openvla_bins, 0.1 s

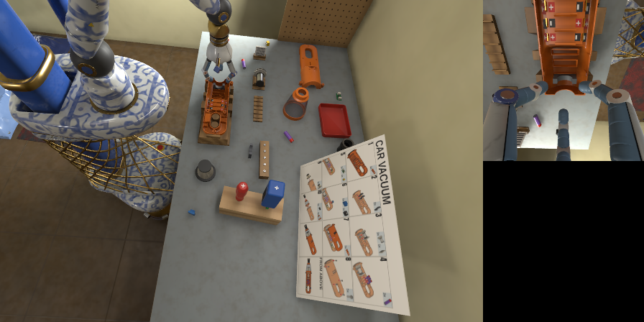R -81 -322 934, -7 42 90, -84 -51 18, 56, tips 0 -36 147, 31 18 147, -31 18 147. Base. Camera 1582, 8 -44 -90

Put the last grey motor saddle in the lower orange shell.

129 130 126 127 132 140 109 128 128 128 128 128 128 128 128 128 128 128 128
